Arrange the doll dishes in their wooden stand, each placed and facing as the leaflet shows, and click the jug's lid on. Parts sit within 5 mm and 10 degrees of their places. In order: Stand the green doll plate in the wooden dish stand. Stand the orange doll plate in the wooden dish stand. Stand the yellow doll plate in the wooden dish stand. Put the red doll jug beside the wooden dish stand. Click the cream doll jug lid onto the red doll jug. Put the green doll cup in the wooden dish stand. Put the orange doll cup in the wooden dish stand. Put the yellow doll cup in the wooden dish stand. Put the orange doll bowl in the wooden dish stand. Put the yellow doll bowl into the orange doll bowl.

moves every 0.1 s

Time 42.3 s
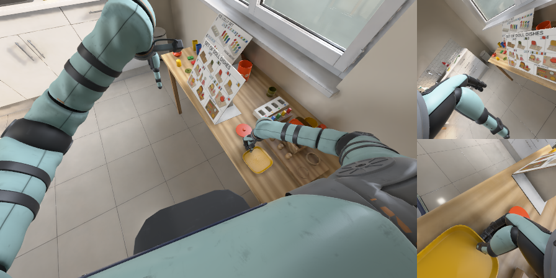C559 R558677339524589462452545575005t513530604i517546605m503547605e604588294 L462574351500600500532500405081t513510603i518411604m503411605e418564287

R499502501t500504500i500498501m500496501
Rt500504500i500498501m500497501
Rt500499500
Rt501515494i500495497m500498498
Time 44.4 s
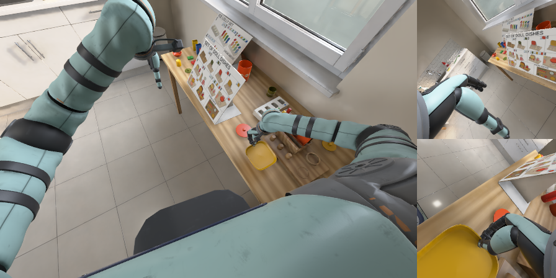C559 R560663339521591464455542579000t513535603i517542604m505542604e612579293 L462574351500600500532500405081t513510603i518411604m503411605e418564286

R522478502513516507500
R523478503515517506500
R521479502516518505500
R520480501516518504500
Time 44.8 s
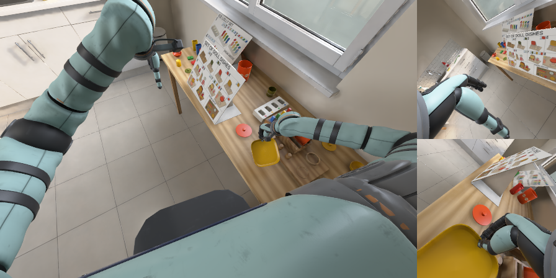C559 R569654342503599483476517596000t513534604i517542604m503541604e621571282 L462574351500600500532500405081t513510603i518411604m503411605e418564287

R519481500516518503500m502489493
R517483499516518502500e508512465
R517483499517518501500e504519464
R516484498517519499500e499524465
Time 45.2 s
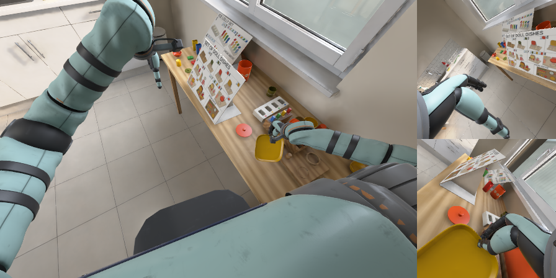C559 R576647343498600504499496600000t513534604i517542604m503541604e625573268 L462574351500600500532500405081t513510603i518411604m503411605e418564287

R515485498517519498500e494528467
R514485498517519496500e489531470
R514485498516520495500
R514485498515520494500
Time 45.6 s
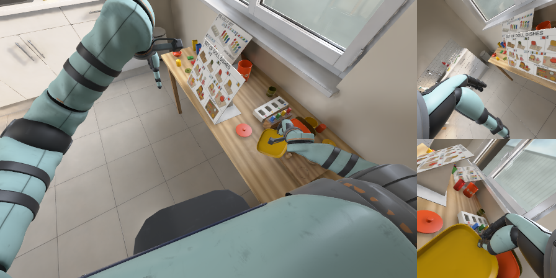C559 R584639344508595530530469590000t513534604i517542604m503541604e622585255 L462574351500600500532500405081t513510603i518411604m503411605e418564287

R514486498515519492500
R515486500515519491500
R515486501515519490500
R516487502514519489500e475526499
